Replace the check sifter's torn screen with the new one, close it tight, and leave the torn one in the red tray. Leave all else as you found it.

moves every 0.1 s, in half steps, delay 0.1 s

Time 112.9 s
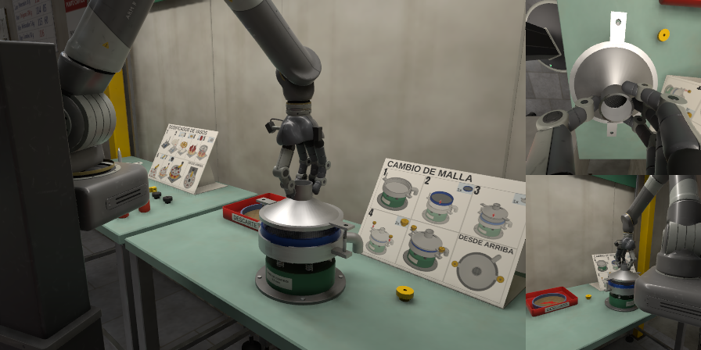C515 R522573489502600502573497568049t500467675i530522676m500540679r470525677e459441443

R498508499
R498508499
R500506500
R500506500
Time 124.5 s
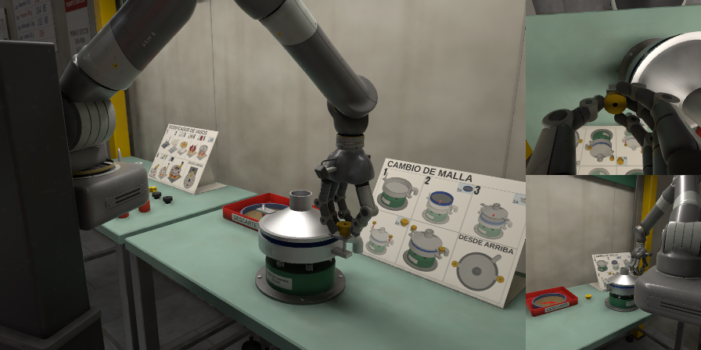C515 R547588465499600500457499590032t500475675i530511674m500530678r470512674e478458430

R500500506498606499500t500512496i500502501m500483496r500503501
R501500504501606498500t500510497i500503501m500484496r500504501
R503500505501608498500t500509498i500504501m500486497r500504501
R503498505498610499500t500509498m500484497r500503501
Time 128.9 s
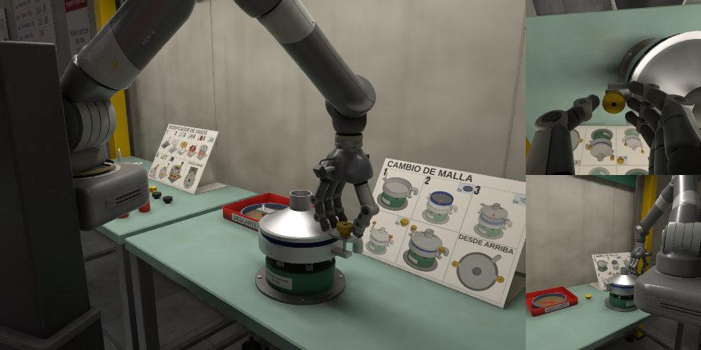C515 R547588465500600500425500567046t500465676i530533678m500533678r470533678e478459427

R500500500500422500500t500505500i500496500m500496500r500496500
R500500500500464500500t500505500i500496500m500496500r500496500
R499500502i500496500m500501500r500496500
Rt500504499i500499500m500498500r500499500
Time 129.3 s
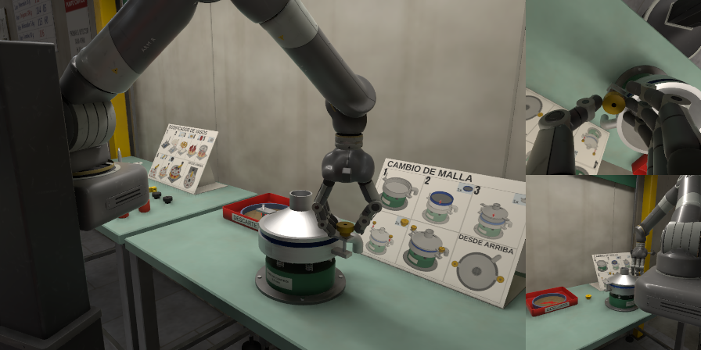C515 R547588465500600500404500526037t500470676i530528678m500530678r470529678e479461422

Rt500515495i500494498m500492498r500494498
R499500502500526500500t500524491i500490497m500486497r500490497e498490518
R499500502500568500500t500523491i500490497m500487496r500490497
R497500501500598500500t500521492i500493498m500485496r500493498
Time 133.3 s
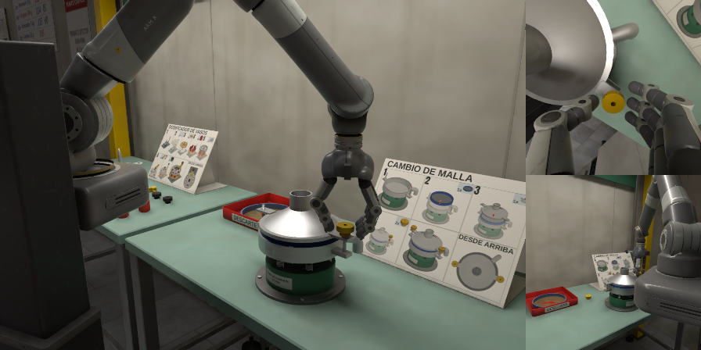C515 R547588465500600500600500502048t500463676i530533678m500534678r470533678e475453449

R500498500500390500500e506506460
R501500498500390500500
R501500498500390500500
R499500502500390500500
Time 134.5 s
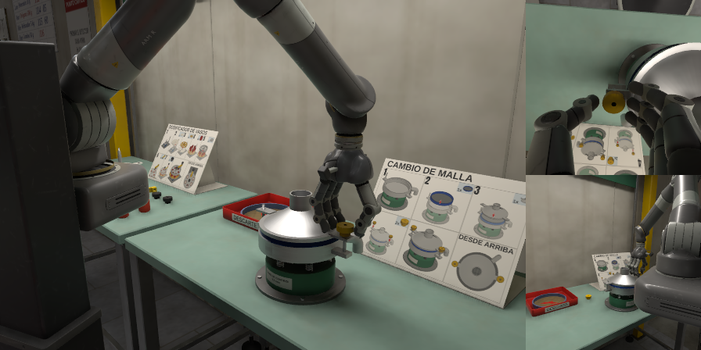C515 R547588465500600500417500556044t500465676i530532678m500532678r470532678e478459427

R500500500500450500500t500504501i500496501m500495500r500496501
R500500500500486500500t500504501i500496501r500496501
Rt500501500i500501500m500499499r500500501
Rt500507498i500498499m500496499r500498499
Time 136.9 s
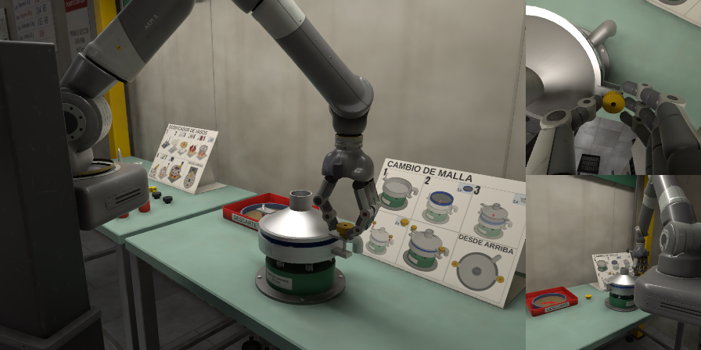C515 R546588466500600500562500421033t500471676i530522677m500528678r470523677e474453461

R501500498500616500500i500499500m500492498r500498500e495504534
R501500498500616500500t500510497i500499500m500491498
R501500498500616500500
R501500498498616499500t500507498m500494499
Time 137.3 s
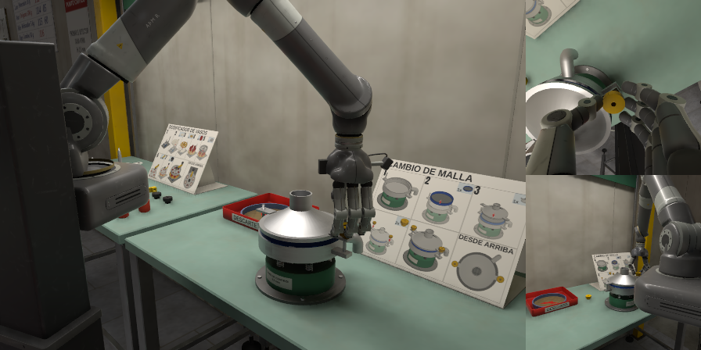C515 R546588466500600501489501401033t500471676i530522677m500528678r470522677e473454469

R501500498498616499500t500502500m500498500r500501500
R499500497500594500500t500499500i500502500m500501500r500502500
R499500497500506500500t500497500i500503500m500502500r500503500
R499502497500422500500t500496499i500505500m500503499r500504500e505490464
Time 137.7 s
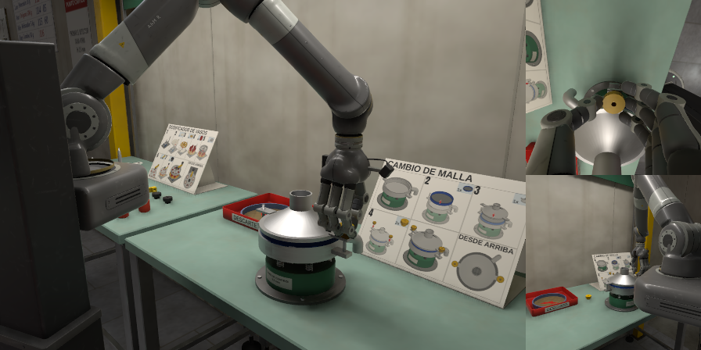C515 R547588466500600500426500433036t500470676i530522677m500529679r470523677e472456476

R498500499500388500500t500496499i500506500m500504499r500506500
R500498500500382500500t500494500i500509501m500504500r500508501
R499500502500382500500t500495500m500503500r500507501
R499500502500384500500t500497500i500506501r500505501
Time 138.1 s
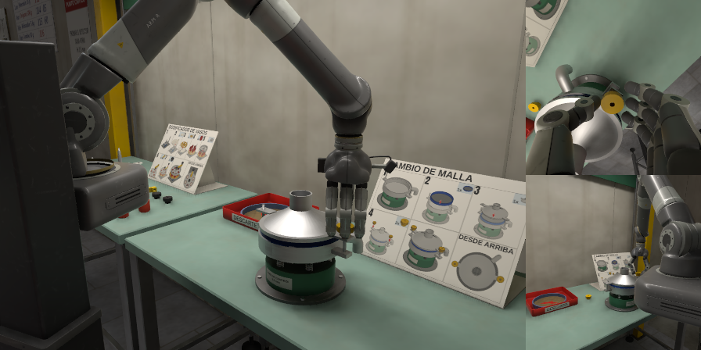C515 R546589465500600500501500400045t500465676i530530677m500533678r470530677e473453466

R500500500500384500500t500499500r500503501e507494452
R500500500500384500500
R500498500502386501500
R500500500502390501500r500501500
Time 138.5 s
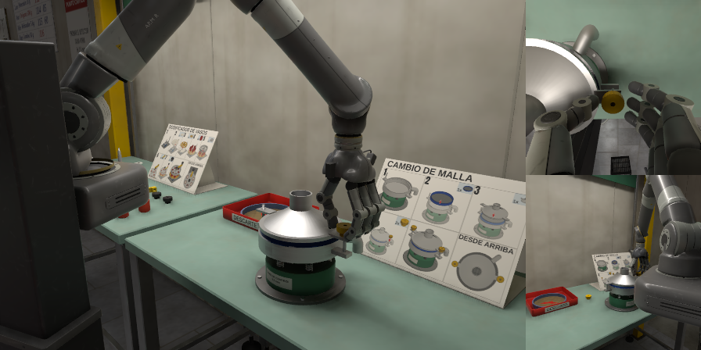C515 R547589465500600500579500438048t500463676i530534678m500534678r470533678e474452457

R500500500500390500500
R498500499500390500500
R500500500500392500500
R500500500500390500500
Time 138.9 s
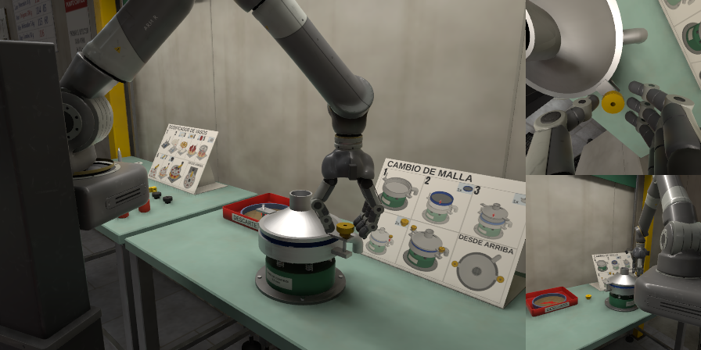C515 R546588465500600500598500519048t500463676i530534678m500534678r470534678e475453449

R500500500500390500500e506508460
R500500500500390500500
R500500500500390500500
R500500500500390500500
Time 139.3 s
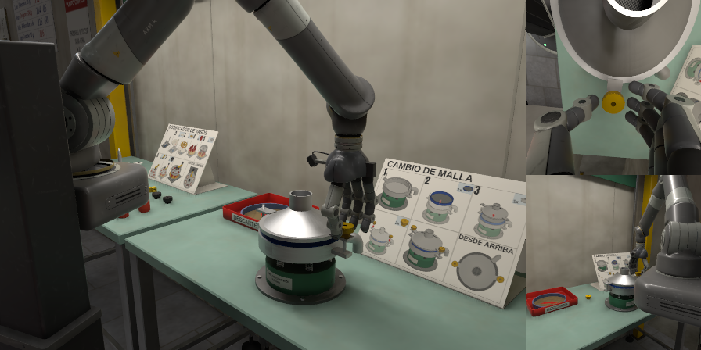C515 R547589465500600500550500586048t500463676i530534678m500534678r470534678e476454441

R500500500500390500500
R500500500500394500500e506512462
R500500500500396500500
R500500500500394500500
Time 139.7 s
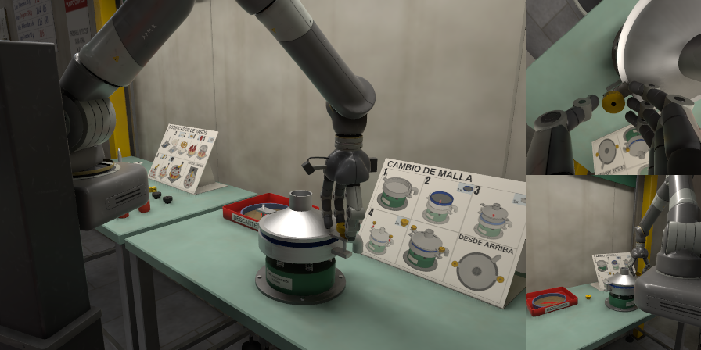C515 R547589465500600500470500595048t500463676i530534678m500534678r470534678e477456433

R500500500500394500500t500504500i500496500m500495500r500494500
R500500500500396500500
R498500499500402500500t500504500i500496500m500495500e506518462
R500500500500440500500t500504500i500496500m500495500r500495500
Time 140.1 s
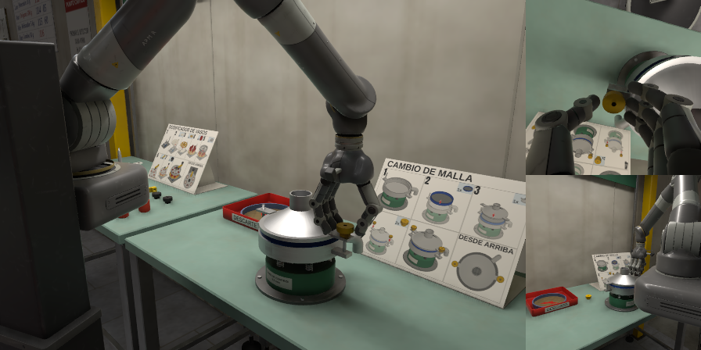C515 R547589465500600500410500543041t500466676i530531678m500530678r470529678e479460426

R500500500500480500500t500504500i500496500m500496500
R499500502t500504500i500496500m500499500
Rt500500501i500501500
R501500498500510500500t500506499i500498500m500495499r500496499
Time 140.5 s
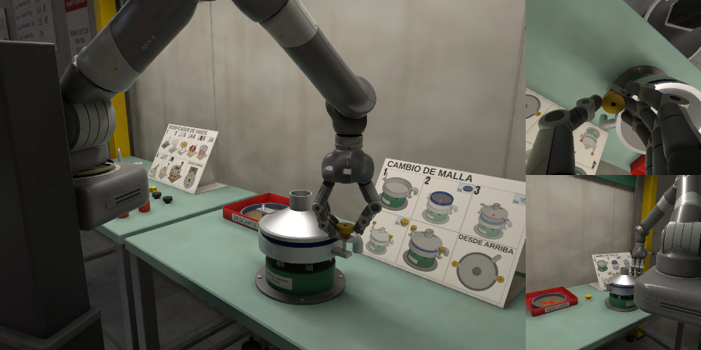C515 R546588466500600500404500526036t500469676i530526678m500528678r470526678e479460425

R500500500500546500500t500514495i500494498m500490497r500492497e495486528
R499500502500586500500t500519493i500491498m500488497r500490497
R499500502500604500500t500515495i500494498m500489497r500494498
R499498502500606500500i500496499m500488497r500496499
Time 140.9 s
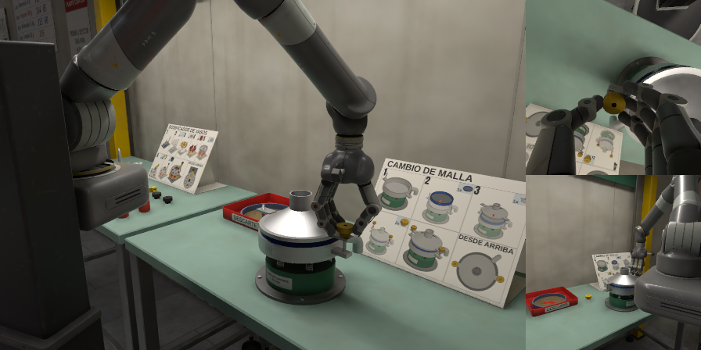C515 R547589465500600500425500566032t500473675i530521676m500528678r470518676e478457431

R499498502498606499500t500510497i500499500m500489497r500499500
R499498504498606499500t500507498i500501501m500490498r500501501
R501498504500606500500t500504499i500503501m500491498r500503501
R501498503500608500500t500503499i500504501m500493498r500504501
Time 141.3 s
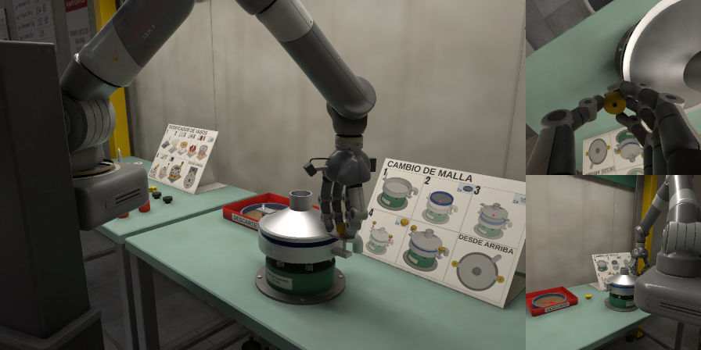C515 R546589465500600500497500600033t500473675i530520676m500529678r470517676e477455439

R501498503498610499500t500502500i500504501m500494499r500504501
R502500501498610499500
R502500501501612498500t500505499i500501501m500493499r500501501e495494530
R503500499500612500500
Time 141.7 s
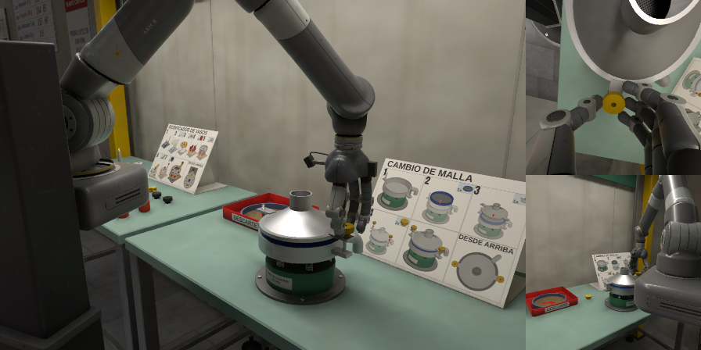C515 R546589466500600500573500569034t500471676i530524677m500528678r470521677e475453447

R501500498500610500500
R501500498498610499500i500499500
R501500498500610500500t500504499i500500499m500495499
R501500498500614500500t500503499i500501500r500501500
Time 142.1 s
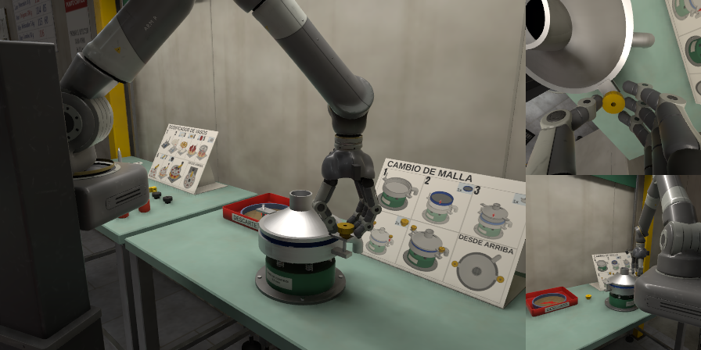C515 R546589466500600500600500490034t500471676i530523678m500528679r470521677e474453455

R501500498500616500500t500502499
R500500500500616500500m500496499e497502535
R500500500500616500500t500505499m500495499
R500500500500616500500t500507499i500499500r500499500
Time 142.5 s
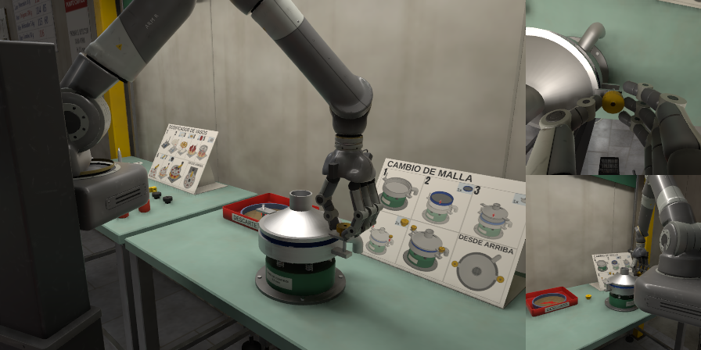C515 R547589465500600501555500416035t500470676i530524678m500527679r470521677e473453464

R500500500498616499500t500508498i500498500m500494499r500498500
R500500500498616499500
R501500498500616500500t500505499i500499500m500495499r500499500e495510541
R501502498500616500500t500501500i500501500m500498500r500501500
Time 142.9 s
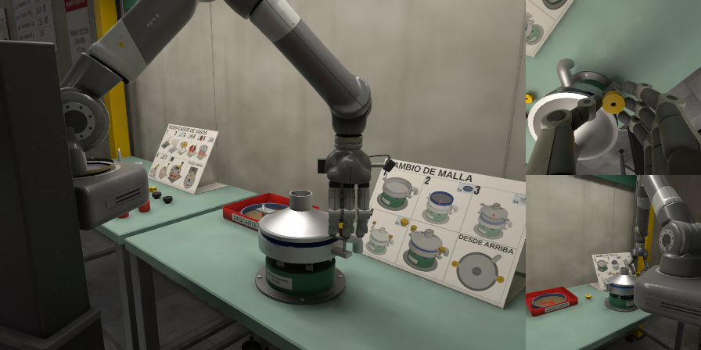C515 R547589466500600500469500405034t500471676i530523678m500528679r470520677e472455474

R501500498500600500500t500499500i500502500m500501500r500502500
R500500500500516500500t500497500i500504500m500502500r500504500
R498502499500426500500t500496500i500505500m500503499r500505500
R499500497500390500500t500495500i500505500m500504499r500505500
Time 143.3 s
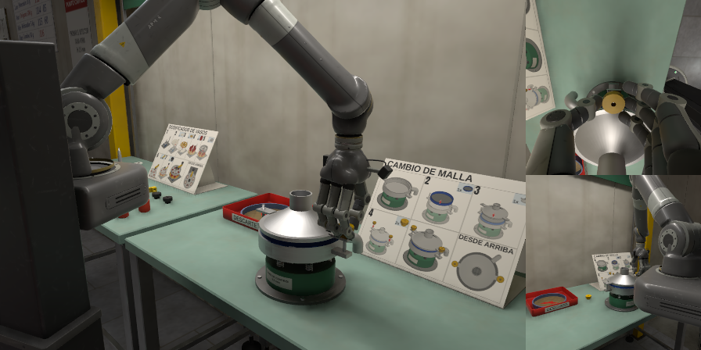C515 R547589466500600500437500422038t500469676i530525678m500530679r470522677e472455476

R500498500500384500500t500495499i500508500m500505499r500510500e506488449
R499500502500382500500t500496500
R500500500500384500500t500498500m500502500r500507501
R500498500500384500500
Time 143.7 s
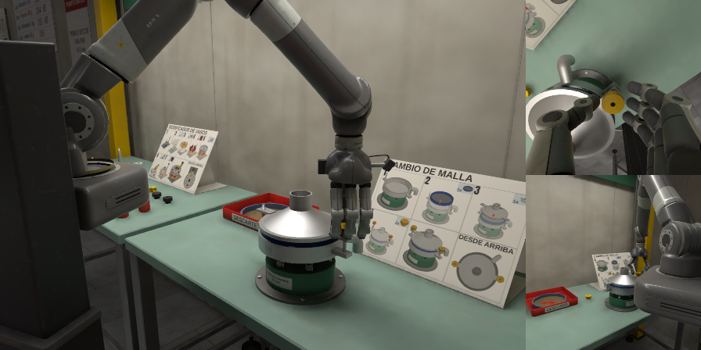C515 R546589465500600500521500402047t500464676i530533678m500534678r470532678e473453466

R500498500500384500500
R500500500500384500500r500501500
R500500500500384500500e506500454
R500500500500386500500
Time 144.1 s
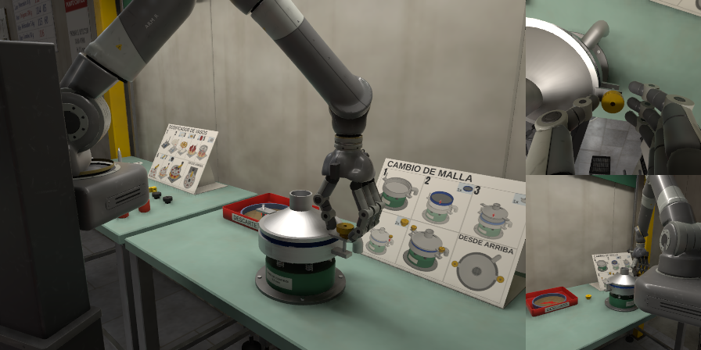C515 R547589465500600500590499456048t500463676i530534678m500534678r470534678e474453456

R498500499499388502500
R497500501499390502500
R500500500502392501500
R501500498502390501500
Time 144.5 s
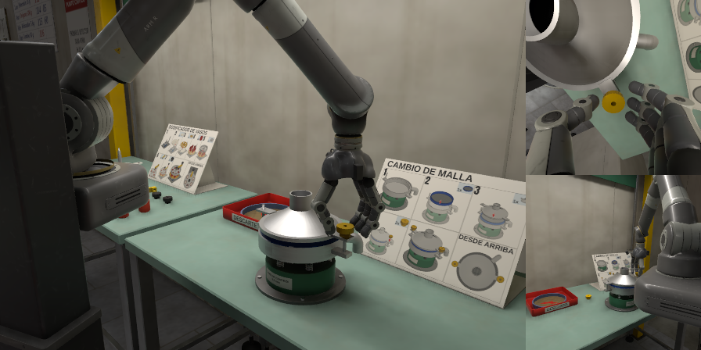C515 R546589466500600500592500539048t500463676i530534678m500534678r470534678e475453448

R500500500500390500500
R499500502500390500500e506508460
R500500500500390500500
R501500498500392500500
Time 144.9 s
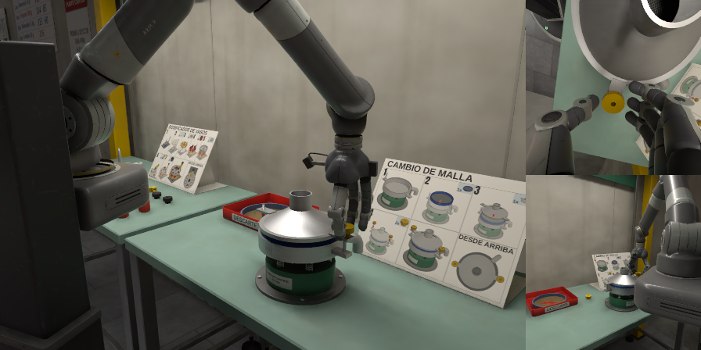C515 R546589466500600500531500595048t500463676i530534678m500534678r470534678e476454440

R500500500500394500500
R499500502500394500500
R500500500500394500500
R501500498500396500500t500505500i500496501m500495500r500495500
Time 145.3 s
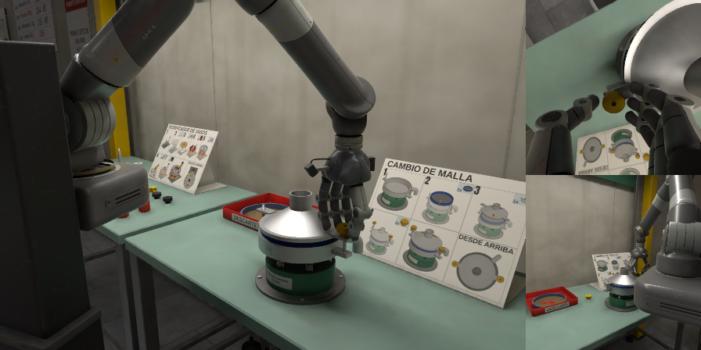C515 R546589466500600500450500587048t500463676i530534678m500535678r470534678e477457433

R500500500500396500500e505514464
R500500500500402500500t500505500i500495500m500495500r500495500
R500500500500440500500t500505500i500494500m500495500r500495500
R500500500500480500500t500504499i500497499m500498499r500498499
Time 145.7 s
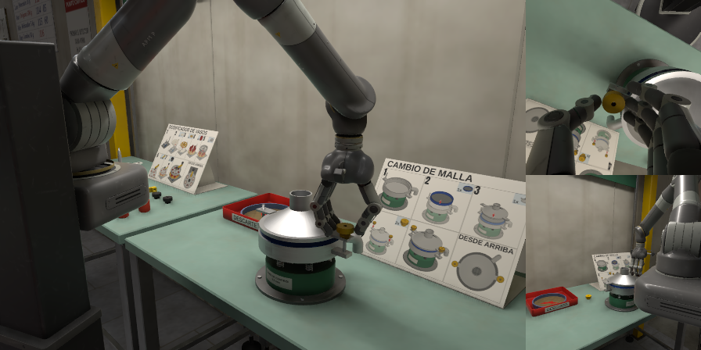C515 R547589465500600500405500530039t500468676i530530678m500530678r470529678e478459427

R499500502t500512496i500494498m500493498r500494498
Rt500519493i500491497m500489497r500491497
R500500500500508500500t500519493i500491498m500489497r500491498
R497498501500546500500m500488497
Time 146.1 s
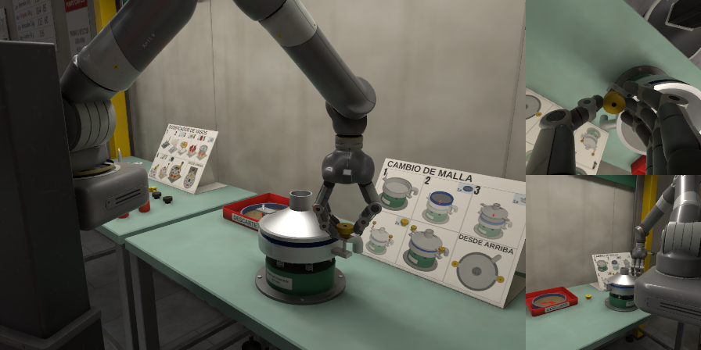C515 R547589465500600500404500527033t500473675i530522676m500529678r470522676e479459427

R496498501500588500500t500515495i500496499m500486496r500496499
R495498503500606500500t500513496i500499500m500488497r500499500
R497498503500606500500t500510498i500501501m500490498r500501501
R497498503500606500500t500508498i500503501m500491498r500503501
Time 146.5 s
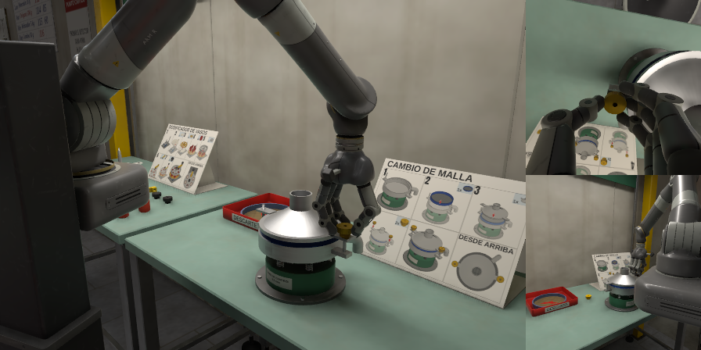C515 R547589465500600500439500579033t500474675i530517675m500530678r470518675e478457433

R499498504500608500500t500506498i500504501r500503501e495490530
R499500504500610500500t500503499i500504501m500493499r500504501
R501500503500612500500t500502499i500504501m500494499r500504501
R501500503498612499500m500493499
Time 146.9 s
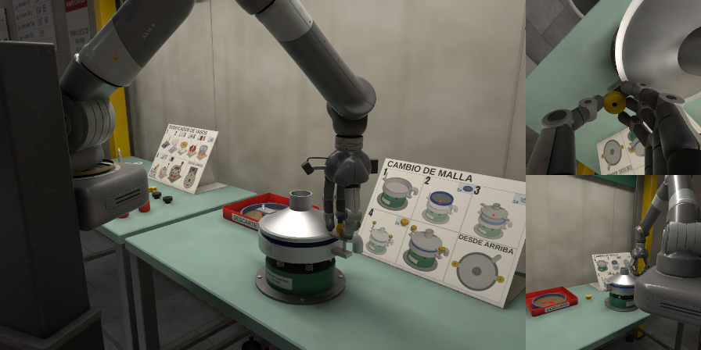C515 R546589465500600500517500599034t500472675i530521677m500529678r470521677e476455440

R501500503498612499500t500505499
R502500501500612500500t500508498i500499500m500493498r500499500
R502500501500610500500t500512497i500497499m500492498r500497499e497496530
R502500501500610500500
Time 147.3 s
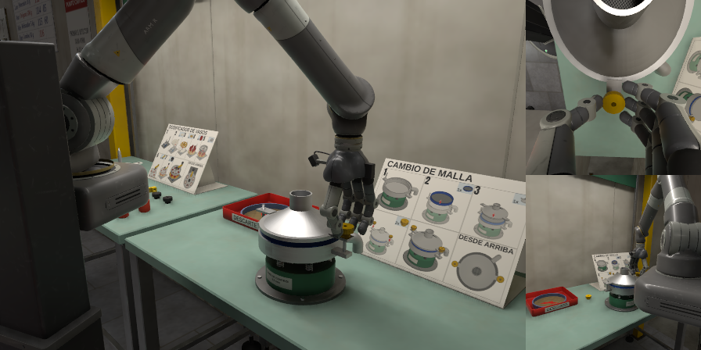C515 R546589465500600500586500551034t500471676i530523677m500528678r470523677e476453449

R503500499500610500500t500511497r500498500
R503500499498610499500t500508497i500500501m500493498r500500501
R503500499498614499500t500507499i500501501r500501501
R503500499501616498500t500506499i500502501m500494499r500502501
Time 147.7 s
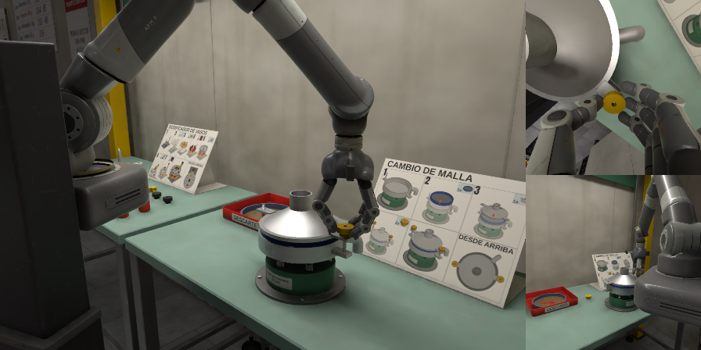C515 R546589466499600500595500469033t500472675i530521677m500528678r470521677e474453457

R503500499500616500500t500505499r500502500
R501500498500616500500t500504499i500502500m500495499r500502500e497504537
R501502498498616499500t500503499i500502500m500496499r500502500
R501500498498616499500t500502499i500502500r500502500
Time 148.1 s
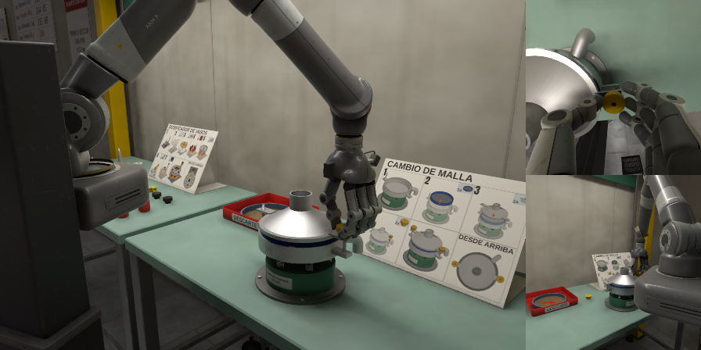C515 R546589466500600501535500406034t500471676i530523677m500528678r470523677e473453466

R501500498500616500500t500503499
R501500498500612500500m500497499e497508537
R499500497500588500500t500501500i500499500m500499500r500499500
R500500500500558500500t500499500i500500499m500501500r500499500
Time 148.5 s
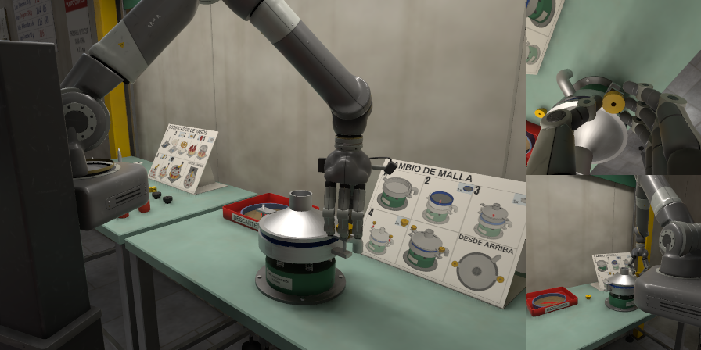C515 R547589466500600500452500412035t500471676i530524677m500528678r470524677e472455474

R500500500498530499500t500498500i500502500m500502500r500502500
Rt500497500i500504500m500504500r500504500
R498500499500500500500t500496500i500505501m500505500r500505500
Rt500493500i500509501m500506500r500509501
